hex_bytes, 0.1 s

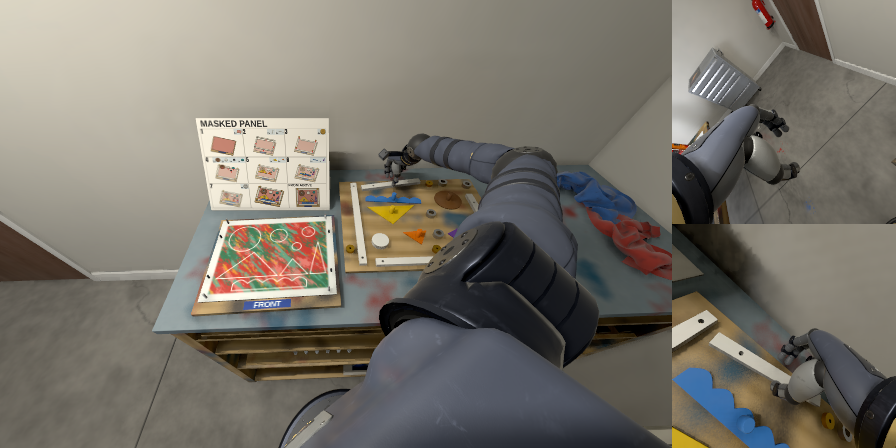R 210 581 731, 0 100 0, -18 0 98, 34, tips 15 22 124, 23 72 125, 7 71 125, -10 40 66, -21 39 59. L -633 314 -26, 7 100 -2, 97 -8 -21, 52, tips 15 -13 124, 24 -80 125, 6 -80 125, -10 -40 66, -21 -40 59. Base. Head -46 49. Camera 1497, 0 75 66, 100 0 0

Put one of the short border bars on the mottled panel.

7FF7FF840800800800B33800800800800800800800800800800800800800800800800800800800800800769800800800800800800800800800800800800800800800800800800800800
